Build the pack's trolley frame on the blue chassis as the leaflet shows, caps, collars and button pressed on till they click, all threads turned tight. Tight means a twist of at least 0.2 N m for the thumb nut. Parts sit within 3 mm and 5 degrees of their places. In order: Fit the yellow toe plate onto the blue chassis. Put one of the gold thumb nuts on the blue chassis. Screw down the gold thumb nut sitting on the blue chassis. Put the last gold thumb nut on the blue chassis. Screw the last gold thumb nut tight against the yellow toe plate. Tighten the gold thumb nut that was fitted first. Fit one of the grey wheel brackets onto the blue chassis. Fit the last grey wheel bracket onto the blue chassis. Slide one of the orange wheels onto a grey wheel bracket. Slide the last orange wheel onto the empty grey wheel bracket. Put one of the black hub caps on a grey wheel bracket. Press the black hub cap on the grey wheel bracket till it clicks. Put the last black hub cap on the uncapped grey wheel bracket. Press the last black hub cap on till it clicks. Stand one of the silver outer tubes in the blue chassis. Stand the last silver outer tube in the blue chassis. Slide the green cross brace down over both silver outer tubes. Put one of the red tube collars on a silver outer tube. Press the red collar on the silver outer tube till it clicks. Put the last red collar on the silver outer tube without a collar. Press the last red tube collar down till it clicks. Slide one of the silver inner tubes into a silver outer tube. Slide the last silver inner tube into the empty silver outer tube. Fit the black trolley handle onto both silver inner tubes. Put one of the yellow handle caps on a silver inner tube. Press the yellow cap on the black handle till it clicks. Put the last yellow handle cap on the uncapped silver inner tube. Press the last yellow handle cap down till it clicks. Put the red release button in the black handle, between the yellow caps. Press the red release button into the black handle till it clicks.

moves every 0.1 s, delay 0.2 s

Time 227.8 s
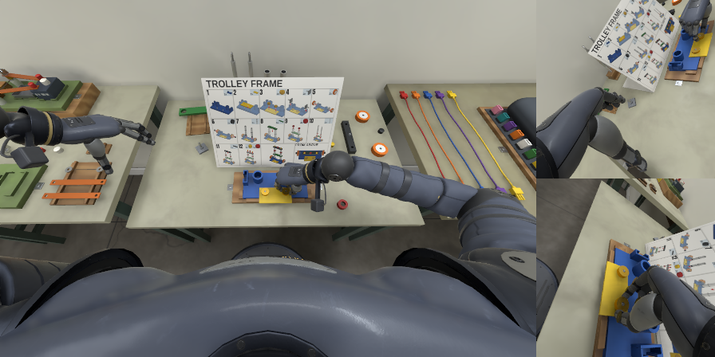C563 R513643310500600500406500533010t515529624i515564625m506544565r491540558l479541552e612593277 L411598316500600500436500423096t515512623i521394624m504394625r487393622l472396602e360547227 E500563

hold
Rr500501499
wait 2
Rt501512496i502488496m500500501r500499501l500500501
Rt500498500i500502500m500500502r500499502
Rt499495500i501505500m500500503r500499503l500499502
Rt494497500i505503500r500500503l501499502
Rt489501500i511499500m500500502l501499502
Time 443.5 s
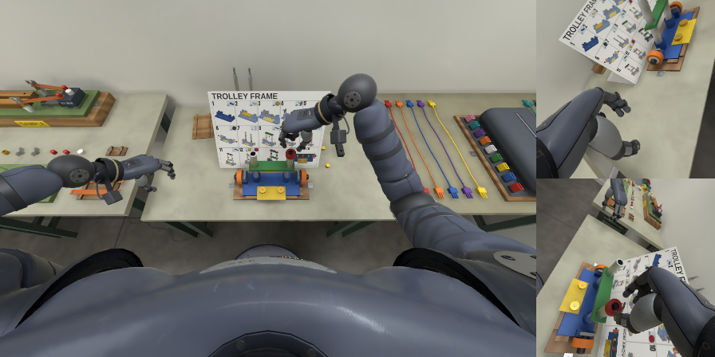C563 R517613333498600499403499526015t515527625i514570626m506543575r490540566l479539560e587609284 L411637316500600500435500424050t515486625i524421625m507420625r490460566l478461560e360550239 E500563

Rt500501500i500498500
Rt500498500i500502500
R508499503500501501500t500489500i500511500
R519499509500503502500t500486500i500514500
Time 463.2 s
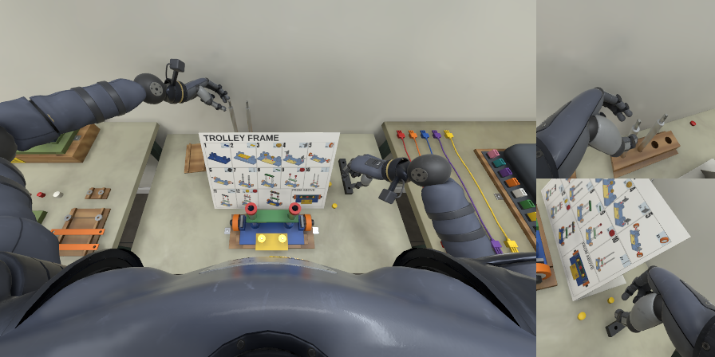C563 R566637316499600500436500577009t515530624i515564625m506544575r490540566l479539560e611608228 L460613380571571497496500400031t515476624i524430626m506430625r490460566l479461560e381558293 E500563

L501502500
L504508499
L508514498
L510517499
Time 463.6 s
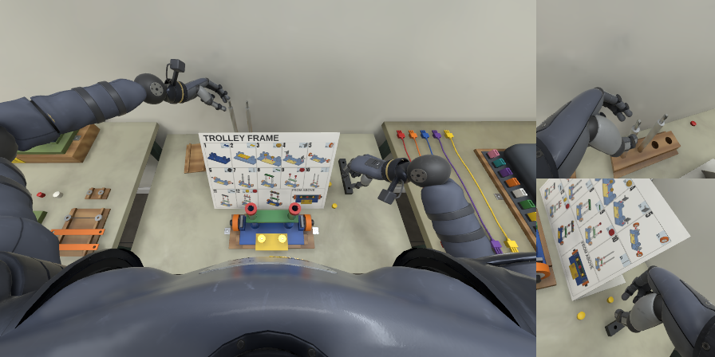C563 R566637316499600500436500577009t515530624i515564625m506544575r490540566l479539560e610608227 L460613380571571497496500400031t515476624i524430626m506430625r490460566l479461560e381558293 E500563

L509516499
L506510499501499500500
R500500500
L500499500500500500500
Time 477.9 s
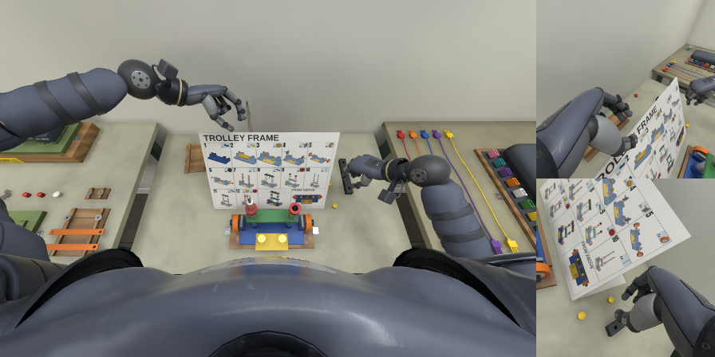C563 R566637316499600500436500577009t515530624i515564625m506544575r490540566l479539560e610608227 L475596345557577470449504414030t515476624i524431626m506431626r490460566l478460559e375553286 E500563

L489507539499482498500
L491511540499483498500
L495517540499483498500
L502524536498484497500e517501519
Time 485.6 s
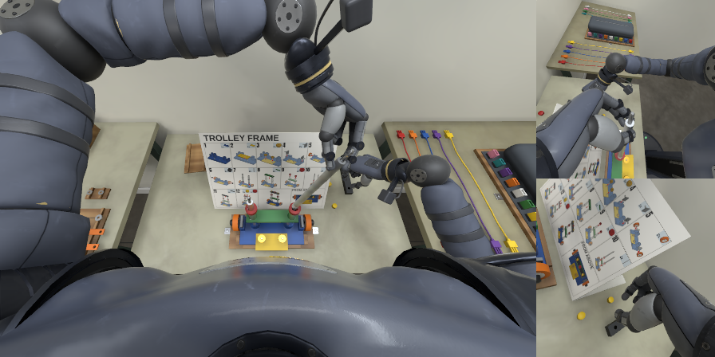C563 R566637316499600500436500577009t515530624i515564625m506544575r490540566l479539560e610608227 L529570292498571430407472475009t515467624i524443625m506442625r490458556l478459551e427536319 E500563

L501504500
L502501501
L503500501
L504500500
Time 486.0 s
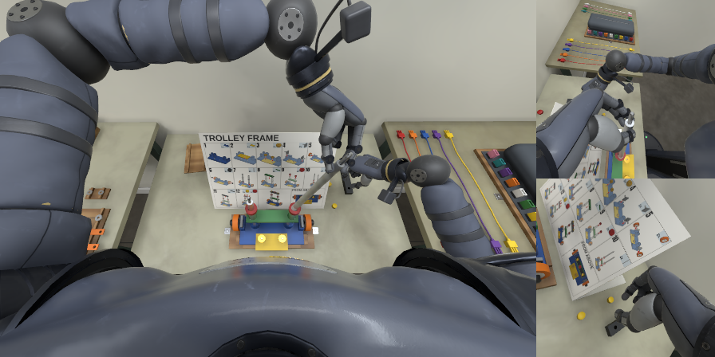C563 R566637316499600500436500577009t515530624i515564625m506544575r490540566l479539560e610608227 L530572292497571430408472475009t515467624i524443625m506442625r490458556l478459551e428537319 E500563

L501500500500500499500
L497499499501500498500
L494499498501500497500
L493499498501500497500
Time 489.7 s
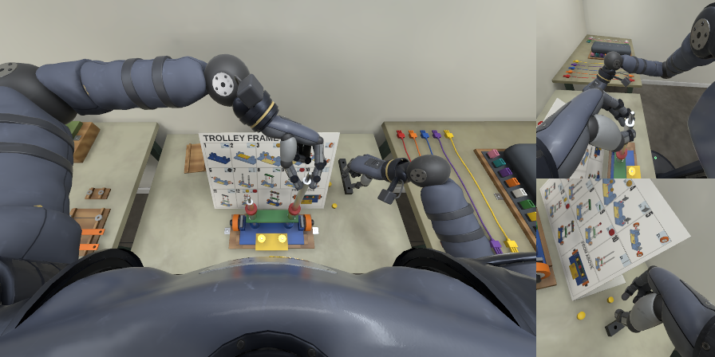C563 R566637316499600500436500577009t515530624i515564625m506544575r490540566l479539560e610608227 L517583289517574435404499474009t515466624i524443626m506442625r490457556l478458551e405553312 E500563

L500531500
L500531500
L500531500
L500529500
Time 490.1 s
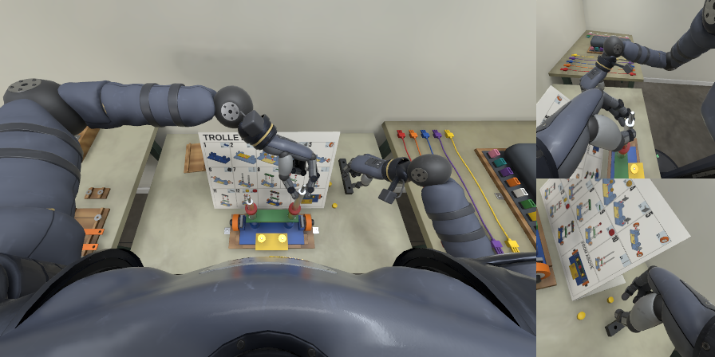C563 R566637316499600500436500577009t515530624i515564625m506544575r490540566l479539560e610608228 L517597289517574435404499473009t515466624i524443626m506442625r490457556l478458551e405559311 E500563

L500523500
L500516499
L500508499
L500502500
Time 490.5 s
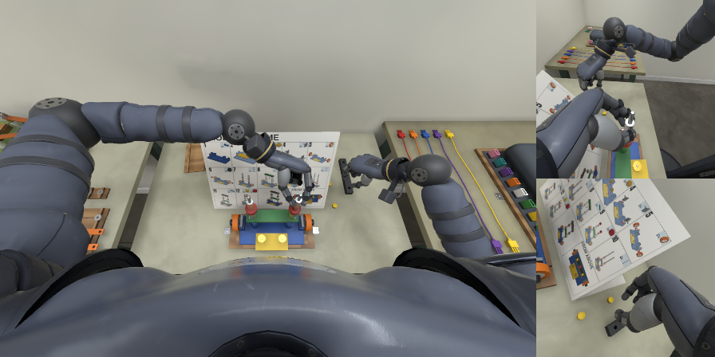C563 R566637316499600500436500577009t515530624i515564625m506544575r490540566l479539560e610608227 L517609289517574435404499473009t515466624i524443626m506442625r490457556l478458551e406566310 E500563

Lt501486495m500506498
hold
Lt501489496i499506498m500505498
Lt500496499i500502499m500502499
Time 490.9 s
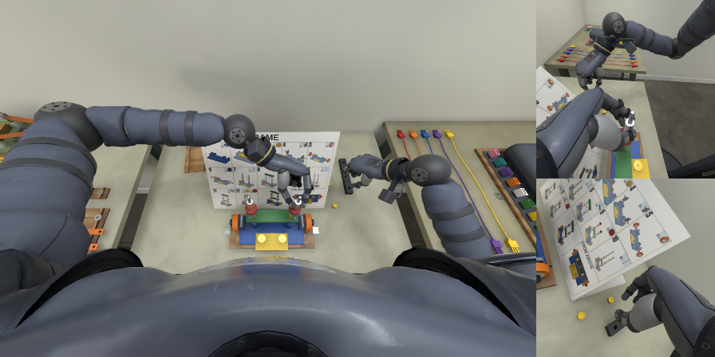C563 R566637316499600500436500577009t515530624i515564625m506544575r490540566l479539560e610608228 L517611289517574435404499474009t516466624i524443626m506442625r490457556l478458551e406568310 E500563

L500500500500501499500t500501500i500499500m500499500
Lt500502500i500497500m500498500
Lt500503500i499497500m500497500
Lt500504500i500496500m500496500
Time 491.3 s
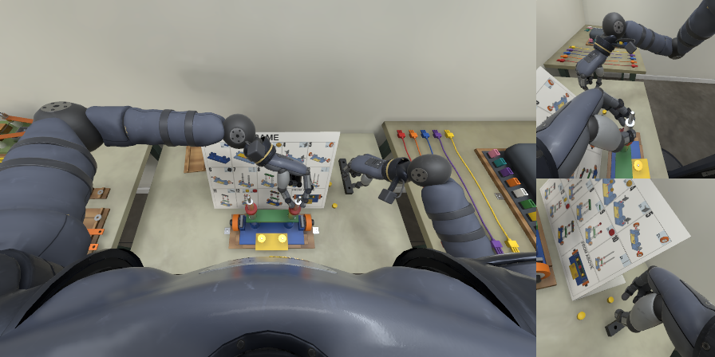C563 R566637316499600500436500577009t515530624i515564625m506544575r490540566l479539560e610608228 L517611289517574435403499474011t515468624i525442626m507441625r490457556l478458551e406568310 E500563

L499499500t500507500i499490500m500492500r500502503l500500503
L498491504t500505500i500492500r500503504l500501503e499492501
L497483509r500502506l501502506e498486502
L497480511l500501504e498486502
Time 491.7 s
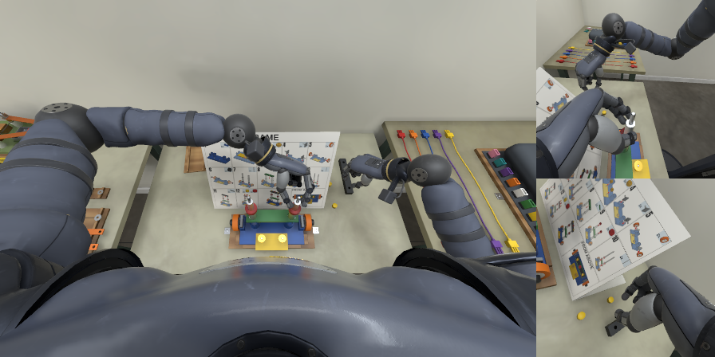C563 R566637316499600500436500577009t515530624i515564625m506544575r490540566l479539560e610608228 L517611289517574435403500474021t515472624i524437626m507436625r490457557l478459551e406568310 E500563

L498482510500499501500l500500503e498491501
L499488506r500500502l500500502
L499496502500500500500r500500502
Lr500500502
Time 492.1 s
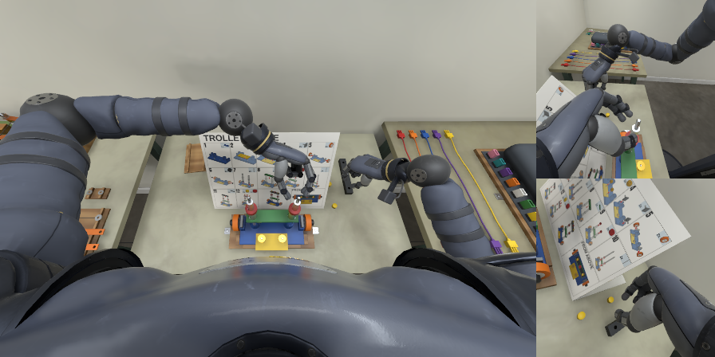C563 R566637316499600500436500577009t515530624i515564625m506544575r490540566l479539560e610608227 L516604293517574435404499474029t515475624i524431626m507432625r490459563l478460557e405563310 E500563

Lt500499500r500500502l500500501
R500498500
R500492500
R500485500 Ll501501501
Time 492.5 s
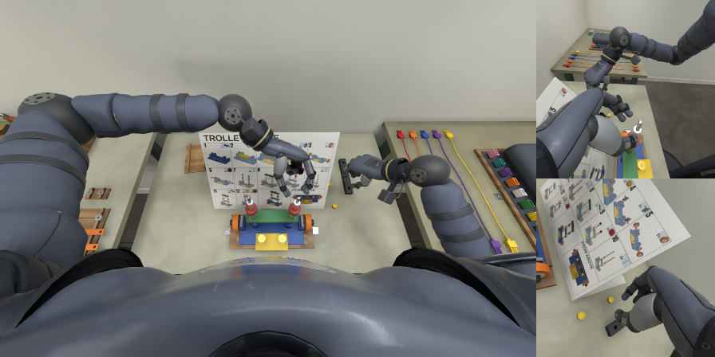C563 R566637316499600500436500577009t515530624i515564625m506544575r490540566l479539560e610608227 L515603294517574435404499474029t515475624i524431626m507432625r490460565l478460558e405563310 E500563

R500483500
R500485500
R500491500
hold
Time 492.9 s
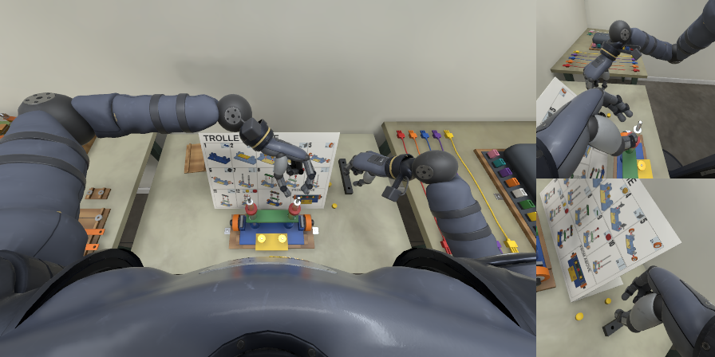C563 R566632316499600500436500577009t515530624i515564625m506544575r490540566l479539560e612607229 L515603294517574435404499474028t515474624i524431626m507432625r490460566l479461560e405563310 E500563

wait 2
Rt500498501i500502501
Rt499490502i500513502m499500511
Rt499475502i502526502m498509531
Rt500465499i505535499m498537547
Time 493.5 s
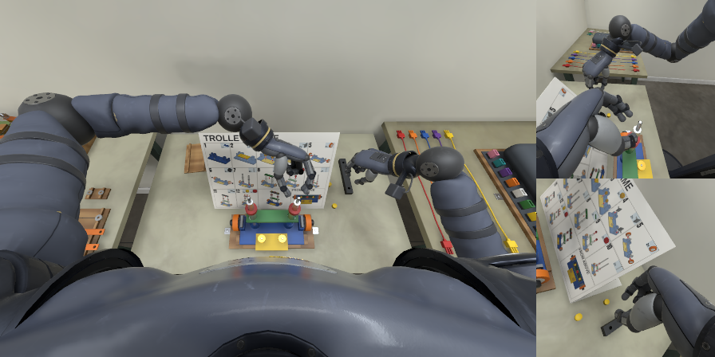C563 R566630316499600500436500577009t515530624i515564625m506544575r490540566l479539560e612607230 L515603294517574435404499474028t515474624i524431626m507432625r490460566l479461560e405563310 E500563

Rt501468497i505528497m498558538
Ri507517497m502548519
Rm503530503
Rt500497499m502512499
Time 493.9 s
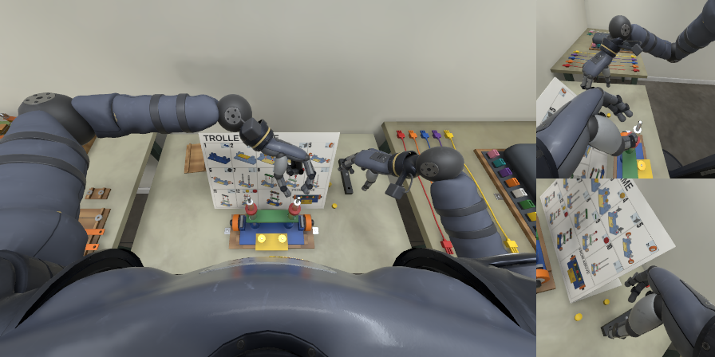C563 R566630316499600500436500577075t515497625i519599626m504575622r490540566l479539560e612607230 L515603294517574435404499474028t515474624i524431626m507432625r490460566l479461560e405563310 E500563

hold
hold
Rm500501500
hold
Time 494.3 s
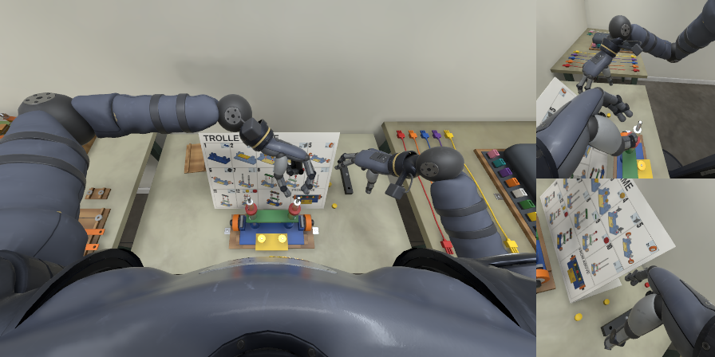C563 R566630316499600500436500577096t515488623i524605624m506606625r490540566l479539560e612607230 L515603294517574435404499474028t515474624i524431626m507432625r490460566l479461560e405563310 E500563

R501500500500499500500t500508501i500494501m500496500 L499500500
R506505503500494501500t500516501i500486501m500487500 L489501506502498500500
R512510507501487501500t500516501i500486500 L476503513503497500500
R514513510501484501500t500513500i500489500m500488500 L463506517505495501500
R512515511500483500500t500513500i500489500m500488500 L455509518506494501500e461495473
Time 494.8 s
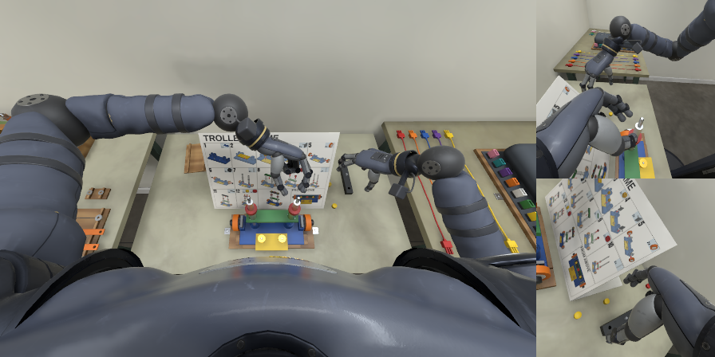C563 R568632317499600500431499572083t515499624i524595626m506598625r490540566l479539560e613606230 L512603296518576437404500472028t515474624i524431626m507432625r490460566l479461560e402563309 E500563

R511516513499483500500t500514500i500487500m500488500 L451510516506494502500e459495468
R509518514499483500500t500507500i500488500m500488500 L450512512506494502500e462495465
R508519516500483500500t500504500i500495500m500490500 L450514509506494503500
R507521516500483500500t500502500i500497500m500495500 L450515508506494503500
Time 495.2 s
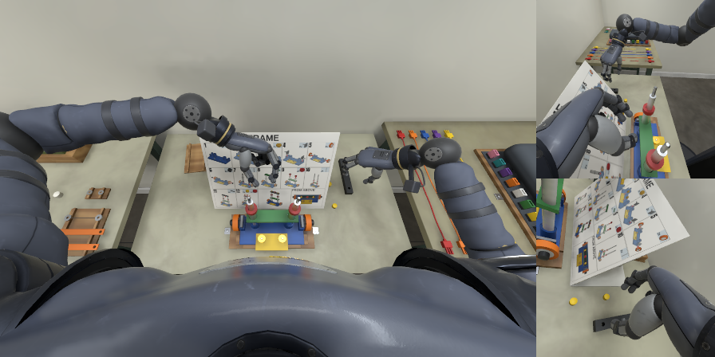C563 R573637321498600499416499555056t515513624i524582626m506585625r490540566l479539560e616603237 L496607303522580444407501465028t515474624i524431626m507432625r490460566l479461560e387562298 E500563

R507522517500483500500i500498500m500496500 L450515506507494503500
R506523518500482499500m500499500 L451516505507495504500
R506524519501482499500t500506499i500495499m500496499r500500498l500500498 L452518505509495506500
R506525519501483500500t500501500i500499500m500499500r499500500l501500500 L452519505510494507500
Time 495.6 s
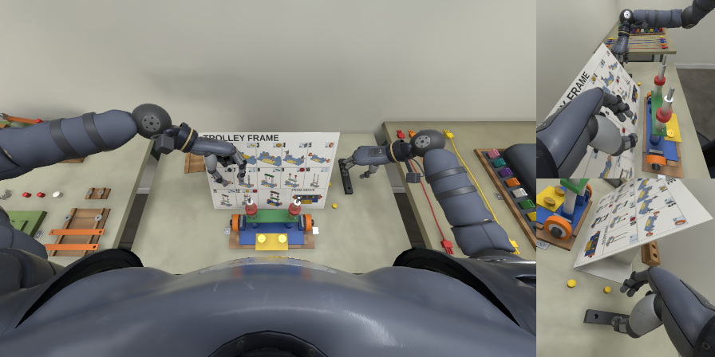C563 R576648329499600498404499528043t515517624i524575625m506576625r490540566l479539560e615604248 L471614307523587456411501455028t515474624i524431626m507432625r490460566l479461560e372560280 E500563

R505522517501485500500i500501500r500500501l500500501 L454520505511492507500
R504518514502487499500r500500501l500500501 L458521506512491508500
R502511508502492499500 L463521506512491509500
L468520507512490509500
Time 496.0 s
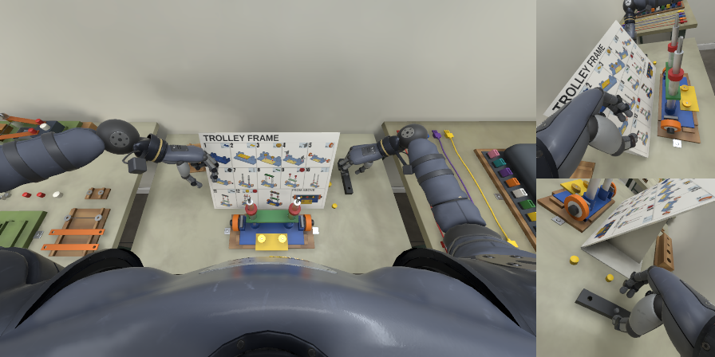C563 R578658337499600499400499504040t515519624i524574625m506574625r490540566l479539560e609606261 L450623310518595473416500446028t515474624i524431626m507432625r490460566l479461560e364557263 E500563

R500501500500500500500 L473520507511488509500
L477519507510487509500
R500500500 L481517507508488508500
L485515506507489507500
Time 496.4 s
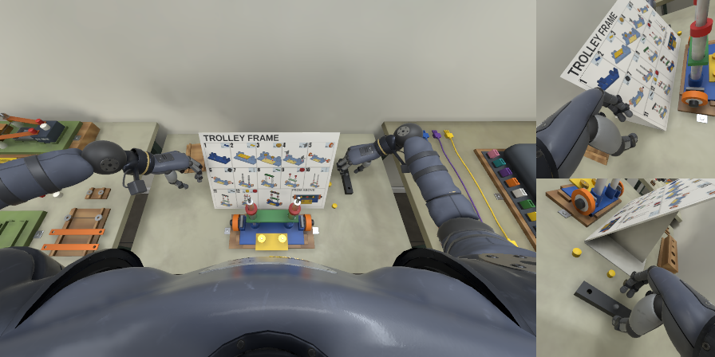C563 R579660339500600500400500499041t515519624i524575625m506574625r490540566l478539560e608606265 L438631313509599489425500434028t515474624i524431626m507432625r490460566l479461560e361555252 E500563

L491509504504493504500
L497503501
hold
hold
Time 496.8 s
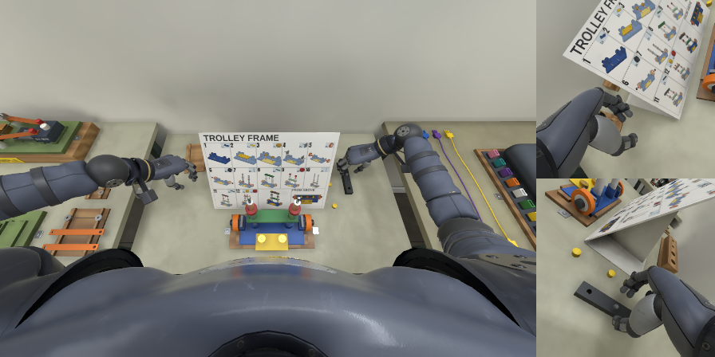C563 R579660339500600500400500500041t515519624i524575625m506574625r490540566l478539560e608606265 L431637316501600499436500424028t515474624i524431626m507432625r490460566l479461560e361555250 E500563

R501509500
R501518500
R500521499
R500518500
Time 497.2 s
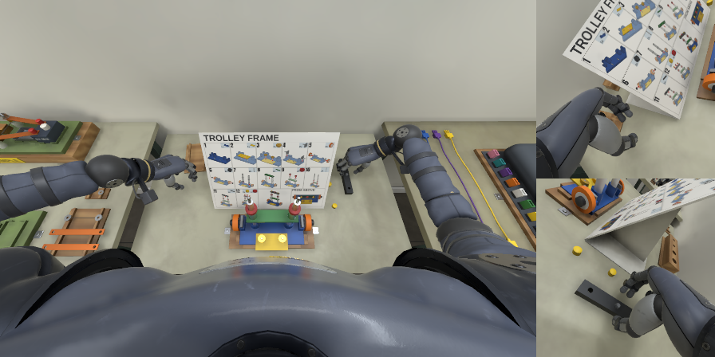C563 R579661339500600500400500500041t515519624i524575625m506574625r490540566l478539560e607606265 L431637316500600500436500423028t515474624i524431626m507432625r490460566l479461560e361555250 E500563

R500511500
R500503500
hold
Rt500504500i500496500m500496500
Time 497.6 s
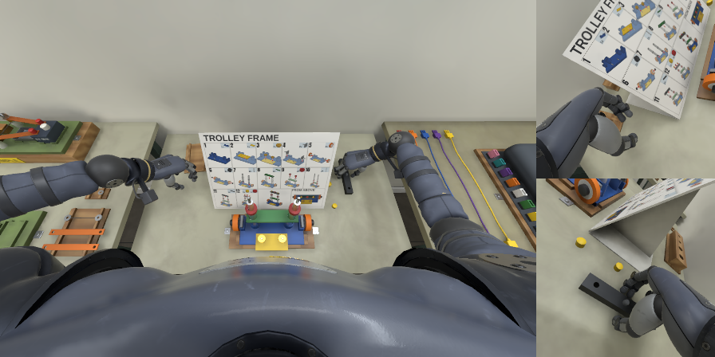C563 R579669339500600500400500500041t515519624i524575625m506574625r490540566l478539560e605608266 L431637316500600500436500423028t515474624i524431626m507432625r490460566l479461560e361555250 E500563

Rt500505500i500495500m500495500
Rt500505500
Rt500504500i500495500m500495500
Rt500504500i500495500m500495500
Rt500504500i500495500
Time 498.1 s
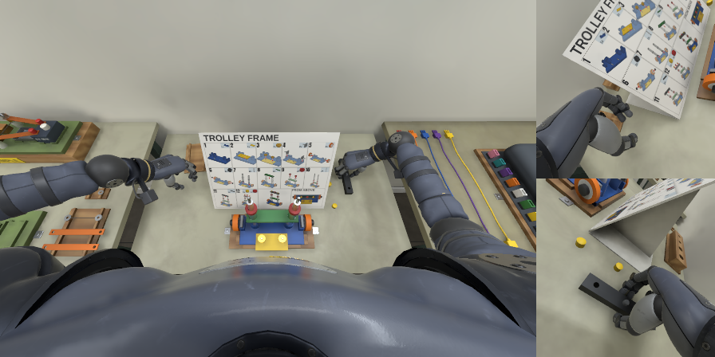C563 R579669339500600500400500500031t515524624i524570625m506570625r490540566l478539560e605608266 L431637316500600500436500423028t515474624i524431626m507432625r490460566l479461560e361555250 E500563

Rt500504500i500495500m500495500
Rt499500500i500495500m500495500
Rt500505499i499498499m500498499
Rt501517495i499494498m500494497r500500497l501500498
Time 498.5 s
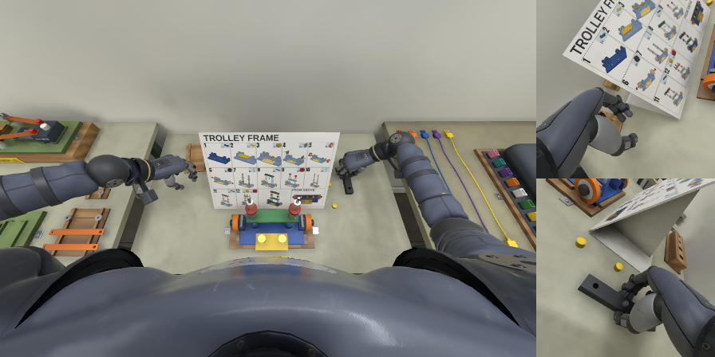C563 R579669339500600500400500500024t515526625i524565626m506565626r490540566l478539560e605608266 L431637316500600500436500423028t515474624i524431626m507432625r490460566l479461560e361555250 E500563

Rt503528490i498490496m500491495l501500497
Rt503528490i498488496m499488495r500500497
R500499500t503527490i498486495m499487494r500500497l501500497
R500493500r500500497
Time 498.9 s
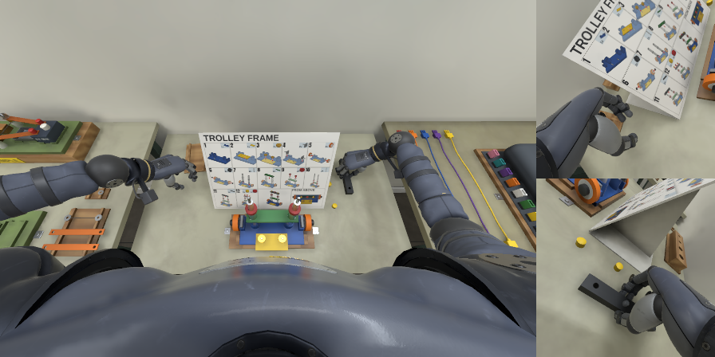C563 R579669339500600500400500500021t515529624i523564625m507564625r490540564l479539558e605608266 L431637316500600499436500423028t515474624i524431626m507432625r490460566l479461560e361555250 E500563

R500487500r500500497l500500498
R500485500r500500497l500500498
R499487500
R500492500r500501497l500501498
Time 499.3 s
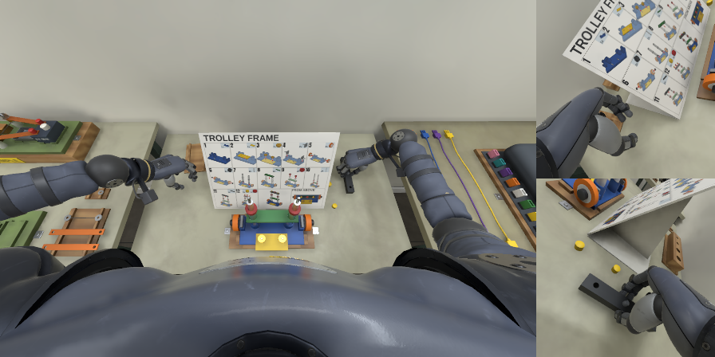C563 R579666339500600500400500500020t515529624i523564625m506564625r490540561l479539555e606607265 L431637316500600499436500423028t515474624i524431626m507432625r490460566l479461560e361555250 E500563

hold
hold
Rt502527490r500501499l500501499
R500498500
R500486500
